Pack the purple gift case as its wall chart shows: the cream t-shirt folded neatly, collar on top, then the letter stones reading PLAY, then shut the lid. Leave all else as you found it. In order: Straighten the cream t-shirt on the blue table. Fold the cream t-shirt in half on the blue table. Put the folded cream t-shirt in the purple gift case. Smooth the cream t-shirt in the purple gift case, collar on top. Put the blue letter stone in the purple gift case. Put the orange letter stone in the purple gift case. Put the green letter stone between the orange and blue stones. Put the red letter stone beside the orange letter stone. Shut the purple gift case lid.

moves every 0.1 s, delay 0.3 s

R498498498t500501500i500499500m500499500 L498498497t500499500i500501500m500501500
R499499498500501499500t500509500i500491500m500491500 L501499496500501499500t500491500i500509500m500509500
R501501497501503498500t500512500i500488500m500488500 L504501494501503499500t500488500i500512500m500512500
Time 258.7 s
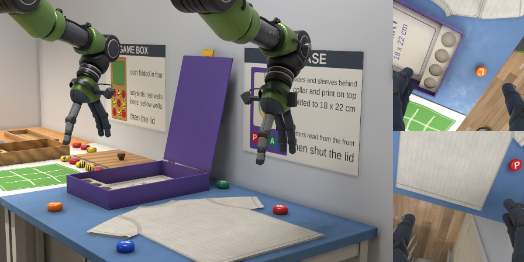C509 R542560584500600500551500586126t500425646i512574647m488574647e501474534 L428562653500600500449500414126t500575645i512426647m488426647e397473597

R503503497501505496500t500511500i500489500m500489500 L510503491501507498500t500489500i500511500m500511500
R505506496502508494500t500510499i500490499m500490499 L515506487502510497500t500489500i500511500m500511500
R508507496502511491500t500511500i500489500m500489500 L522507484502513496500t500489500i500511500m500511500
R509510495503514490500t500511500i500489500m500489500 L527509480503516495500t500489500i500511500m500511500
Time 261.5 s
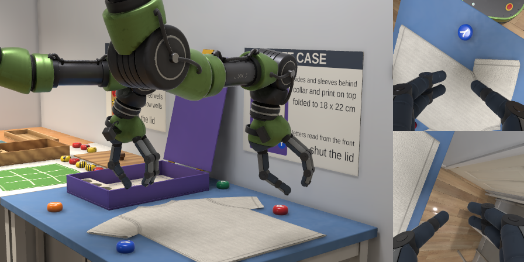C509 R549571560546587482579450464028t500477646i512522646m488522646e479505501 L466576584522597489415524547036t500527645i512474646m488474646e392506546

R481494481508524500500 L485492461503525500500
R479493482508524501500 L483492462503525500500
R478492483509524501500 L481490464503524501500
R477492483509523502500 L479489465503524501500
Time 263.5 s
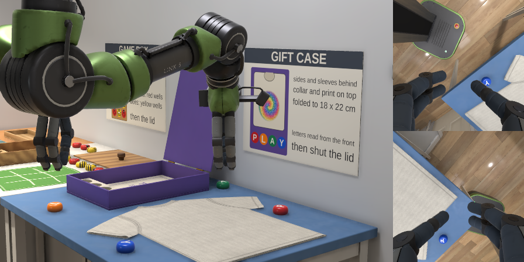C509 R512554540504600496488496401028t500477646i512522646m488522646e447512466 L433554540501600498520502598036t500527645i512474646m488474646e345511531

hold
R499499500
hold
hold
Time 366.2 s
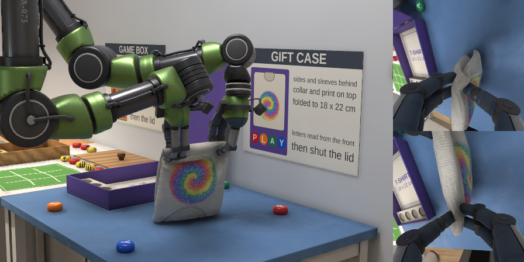C509 R485564604493592538536538415005t500488644i512509645m488511645e421533526 L513564619471586541532549419004t500510643i512489645m488490645e438516623

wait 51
R499499501501500500500 L499499500499500499500
R498497501 L498497501498500499500
R497493504501500499500 L497493504496500497500
R495489506499500498500 L495488507494499496500
R493484509498501496500 L493484510492499495500
R492481511497501495500 L491481513491499494500
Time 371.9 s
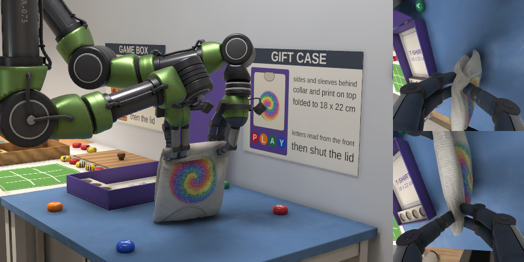C509 R486564604493592539536539415005t500488644i512509645m488511645e421533526 L513564619472587541533549419004t500510643i512489645m488490645e438516624

R491478514496500493500 L490478516490498494500
R491476515496500493500 L490476518490498493500
R490475517496500492500 L489475520489497493500
R490475517495499492500 L488475521489497492500
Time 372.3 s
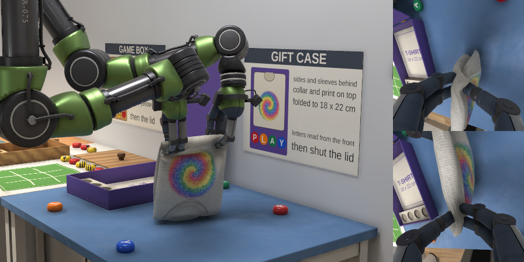C509 R484560607496593537537536414005t500488644i512509645m488511645e421533526 L511560622476591534536541416004t500510643i512489645m488490645e434519626

R490477518495499492500 L487478522489496493500
R490479518495498492500 L488480522491496494500
R490482518495498492500 L488483522492495495500
R491484517495497492500 L488483522493495496500
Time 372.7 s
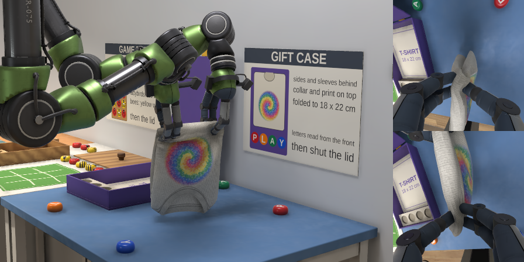C509 R482552612504594533540529413005t500488644i512510645m488511645e423533527 L508552627483596522541527413004t500510643i512489645m488490645e429522631

R491485516495496493500 L488485523493494496500
R492485516496494493500 L488485523493493496500
R492486516496493493500 L488486524494492496500
R493487515496492493500 L487487524494491496500
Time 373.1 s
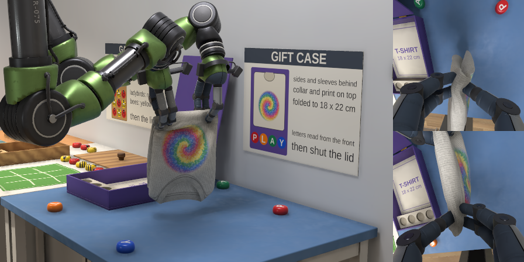C509 R479546617511596527544520412005t500488644i512510645m488511645e426533530 L505546634488599512546516413004t500510643i512489645m488490645e425524635

R494488515497492494500 L486488524495490495500
R494489515497491494500 L486489524495489495500
R495490515498491494500 L486490524495489495500
R495491514498490494500 L487492524495489496500
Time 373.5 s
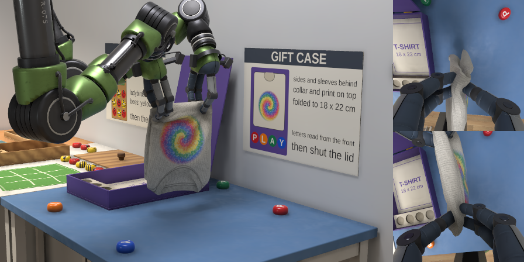C509 R477542622517596524551512415005t500489644i512510645m488511645e430533535 L502542642492600504554507416004t500510643i512489645m488490645e421525639

R496493514498491494500 L487493524496489496500
R496495514498491495500 L487495524496489496500
R497496514498491495500 L487497523497490496500
R497498514498490495500 L488498522497490496500
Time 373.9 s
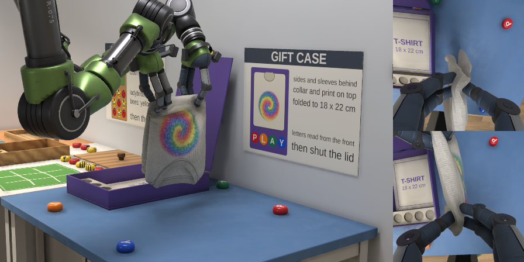C509 R476539627521595523560506420004t500489643i512510645m488511645e433532540 L498539649498600497564499423004t500510643i512489645m488490645e416527642

R497498514499490495500 L488498522497490496500i500509497
R498499514499490495500 L488499521497489496500
R499499514500490495500 L487498522498489496500
R499498514500489495500 L487499521498489496500
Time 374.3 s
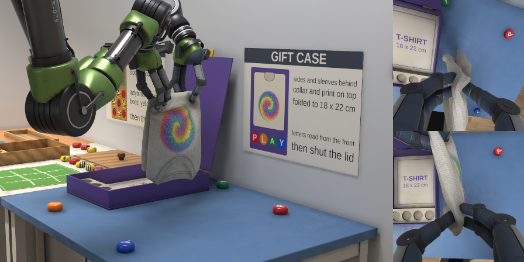C509 R475538632524594523568500427004t500489643i512510645m488511645e435531544 L494538657503600493572493431004t500510643i512490645m488490645e412528643

R500499514500489495500 L487499521498489495500
R500499514500489496500m500490496 L488499521498488495500
R501499514500489496500 L488499521498488496500
R501499514501489496500 L488499520498488496500
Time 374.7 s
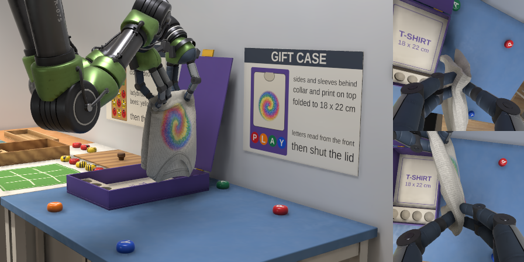C509 R475538637527593525576496435004t500489643i512510645m488511645e436530548 L490538664508599491579488440004t500511643i512490645m488490645e407529644

R501499514501488496500 L488499520499488496500
R502499515501488496500 L488499519499488496500
R502499515501488496500 L488499519499488496500
R503499515501488496500 L488499519499488496500
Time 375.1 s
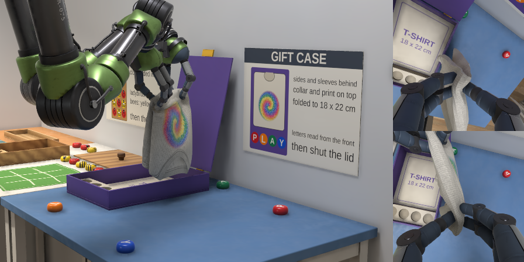C509 R475537642528592528583492445004t500489643i512510645m488511645e438529552 L487537671514598490586483452004t500511643i512490645m488490645e403530644

R503499515501488496500 L488500519499488496500
R503499515501488496500 L488499519500488496500
R503499516501487496500 L489499518500488496500
R504499516500487496500 L489499518500488496500
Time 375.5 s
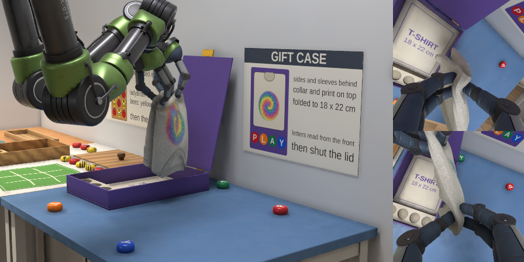C509 R476537647528590533589488456004t500489643i512510645m488511645e440528555 L483537678520598490590478464004t500511643i512490645m488490645e399531643

R504499516500487496500 L489500517500489496500
R504499517500488496500 L489499518500489496500
R504499517501488496500 L489499517501489496500
R504499517501487496500 L490499517501488496500
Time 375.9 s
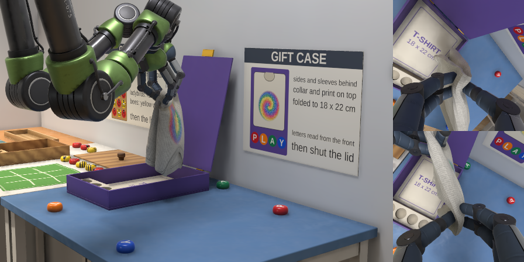C509 R477537653527589537594485468004t500489643i512510645m488510645e442526560 L480538684525596493593474476004t500511643i512490645m488490645e395532641

R505499517501487496500 L490499516501488496500
R505499517500487496500 L490500516501488496500
R506499518500487496500 L490500516501488496500
R505499518500487496500 L491500516501488496500
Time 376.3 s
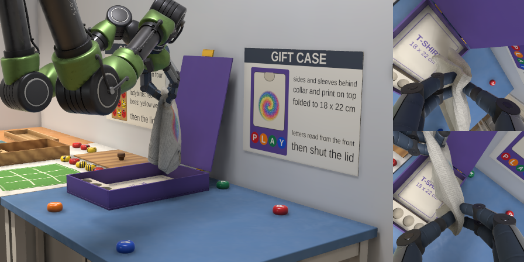C509 R479537659526588541596481481004t500489643i512510645m488510645e445524564 L477537690530595496594470488004t500511643i512490645m488490645e392532639

R506499519501487496500 L491499516501488496500
R506500519500487496500 L491500515502488496500
R506500519500487496500 L492500515502489497500
R506500520500487496500 L492500515502489497500
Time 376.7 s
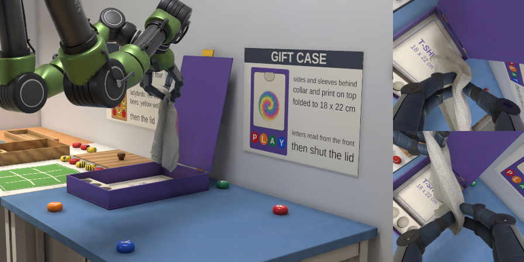C509 R481537665523587544597476495004t500489643i512510645m488510645e447521570 L474538696535594501594465500004t500511643i512490645m488490645e389533637

R506500520501487496500 L493500515502489497500
R507500521501487496500 L493501515502489496500
R507500521501488496500 L494501515502489496500
R507500521500489496500 L495501515502489497500
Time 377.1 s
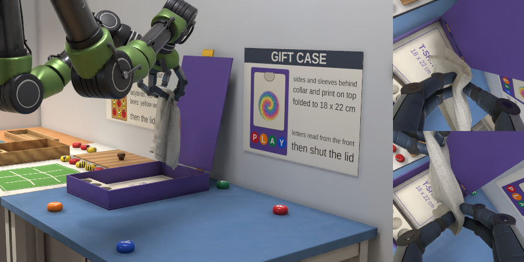C509 R483538672520586547596472509004t500489643i512510645m488510645e450517576 L472538701537592507592462511003t500511643i512490645m488490645e387533635

R506500521500489496500 L496500515502490497500
R506500521500490495500 L497501515502491497500
R506501520500490495500 L498501515503492497500
R506501519500492495500 L498502514503493497500
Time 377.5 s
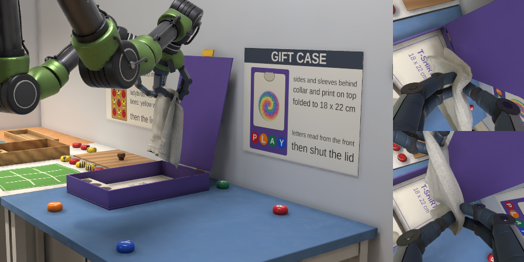C509 R485538679517585550592468522004t500489643i512510645m488510645e453512582 L470538707540591513588458521003t500511643i512490645m488490645e386533633

R506502518499493495500 L499502513502494497500
R505503516498494494500 L500504512502495497500
R505504514498495493500 L501504510
R504503511497496493500 L501505509501498498500
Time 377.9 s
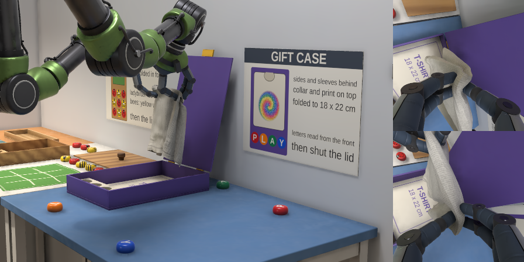C509 R487539686516584552588464532004t500489643i512510645m488510645e455506588 L469539712541589519585455528003t500511643i512490645m488490645e385533632

R503503508498497495500 L501503507501498498500
R502502506498498496500 L501503505
R501501504
R501500501499499498500
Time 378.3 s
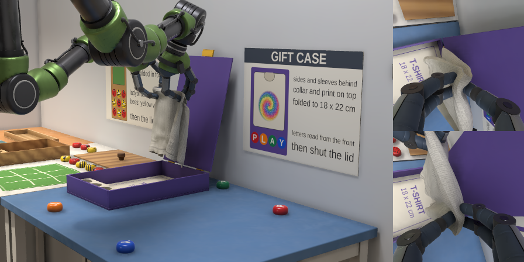C509 R489540691518584551583459538004t500489643i512510645m488510645e456501593 L470541716542588522582452531003t500511643i512490645m488490645e386533633

hold
hold
hold
hold
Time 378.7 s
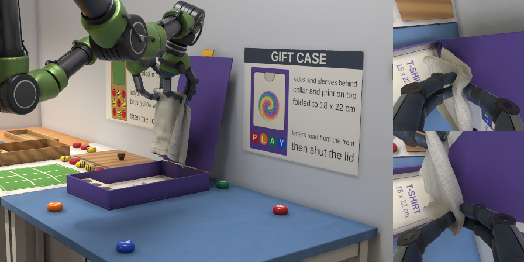C509 R490541693520584550581457540004t500489643i512510645m488510645e456499595 L470542718543587523581451532003t500511643i512490645m488490645e386533633

hold
R499498498 L499498498
R499498497 L499498497
hold
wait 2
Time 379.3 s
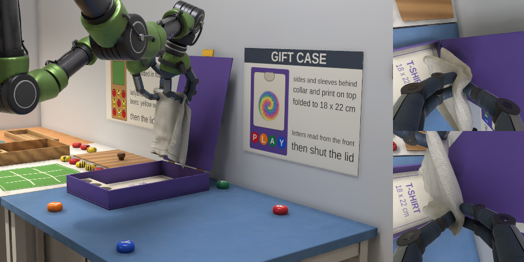C509 R490541693521584549580457541004t500489643i512510645m488510645e456498595 L470542718543587523581451532003t500511643i512490645m488490645e386533633

hold
L500499499
hold
hold
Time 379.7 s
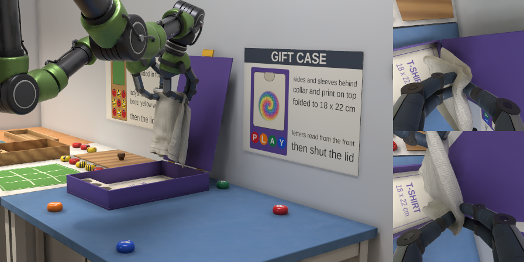C509 R490541693521584549580457541004t500489643i512510645m488510645e456499595 L470541717543587523581451532003t500511643i512490645m488490645e386533633

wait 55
L499500498
R499501498 L499501498
R499506498500500499500 L498506497500500499500
R498512497500500498500 L498511497501500499500
R497516497501500497500 L497516497501500498500
R497518496501500496500 L497519497502500497500
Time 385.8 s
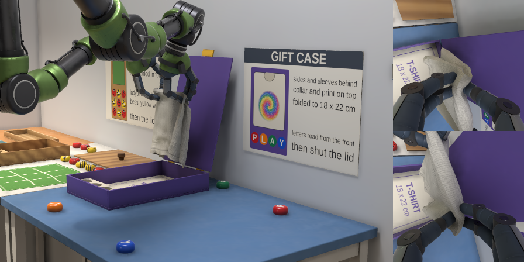C509 R490541693521584549580457541004t500489643i512510645m488510645e456499595 L470542717543587523581451532003t500511643i512490645m488490645e386533633

R498518497501500496500 L498518497502500497500
R498516497501500496500 L498517497503500497500
R499514498501500496500 L499514498
R499511498501500496500 L499511498502500497500
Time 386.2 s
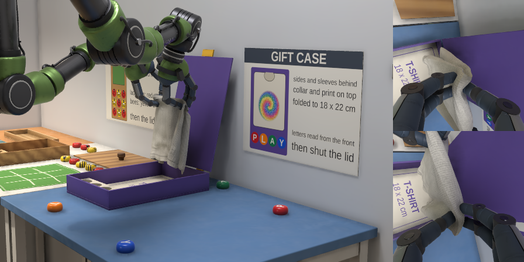C509 R489546692523583550579454541004t500489643i512510645m488510645e455501593 L470547717545586524580449531003t500511643i512490645m488490645e384533630

R501509500502500496500 L501509500503500497500m500509497
R504507502502501496500 L504507502503500496500
R508505506503501495500 L509505506504500496500
R511504509503501495500 L512504509503500496500
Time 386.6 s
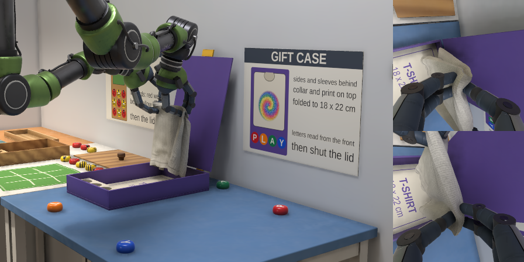C509 R489551692527582551577450540004t500489643i512510645m488510645e453503592 L470552717548584526579446530003t500511643i512490645m488490645e382533627

R513504510503500495500 L513504510503500496500
R512504508502500496500 L512504509503499496500
R508505505502500497500 L508505505
R503505501 L503506501502500497500
